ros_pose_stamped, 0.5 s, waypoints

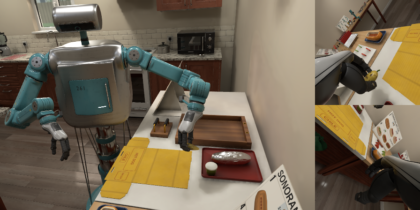R 407 -98 117, 23 -18 -96, 60 80 0, 59, tips 15 10 124, 21 84 125, 4 84 125. L 482 440 164, 3 5 -100, -82 57 1, 21, tips 16 -28 124, 21 -64 125, 4 -63 125. Base. Camera 1200 327 670, -91 1 -41, 4 100 -7
right_pose: {position: {x: 0.4071, y: -0.0984, z: 0.1165}, orientation: {x: 0.314, y: 0.938, z: -0.048, w: 0.138}}
right_gripper: {position: 0.0593}
right_thumb: {thumb_x: 0.0149, thumb_y: 0.0098, thumb_z: 0.1245}
right_index: {index_x: 0.0215, index_y: 0.0842, index_z: 0.1251}
right_middle: {middle_x: 0.0044, middle_y: 0.0840, middle_z: 0.1249}
left_pose: {position: {x: 0.4819, y: 0.4396, z: 0.1635}, orientation: {x: -0.461, y: 0.887, z: 0.016, w: 0.024}}
left_gripper: {position: 0.0212}
left_thumb: {thumb_x: 0.0156, thumb_y: -0.0276, thumb_z: 0.1239}
left_index: {index_x: 0.0215, index_y: -0.0642, index_z: 0.1251}
left_middle: {middle_x: 0.0040, middle_y: -0.0634, middle_z: 0.1248}
base: {forward: 0.0000, left: 0.0000, turn_left: 0.000}

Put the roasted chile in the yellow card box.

right_pose: {position: {x: 0.4070, y: -0.0984, z: 0.1166}, orientation: {x: 0.314, y: 0.938, z: -0.048, w: 0.138}}
right_gripper: {position: 0.0596}
right_thumb: {thumb_x: 0.0150, thumb_y: 0.0099, thumb_z: 0.1245}
right_index: {index_x: 0.0214, index_y: 0.0844, index_z: 0.1251}
right_middle: {middle_x: 0.0044, middle_y: 0.0837, middle_z: 0.1250}
left_pose: {position: {x: 0.3957, y: 0.3052, z: 0.1280}, orientation: {x: -0.187, y: 0.982, z: 0.008, w: 0.026}}
left_gripper: {position: 0.0068}
left_thumb: {thumb_x: 0.0164, thumb_y: -0.0387, thumb_z: 0.1213}
left_index: {index_x: 0.0211, index_y: -0.0569, index_z: 0.1231}
left_middle: {middle_x: 0.0041, middle_y: -0.0590, middle_z: 0.1232}
base: {forward: -0.0002, left: -0.0001, turn_left: 0.000}
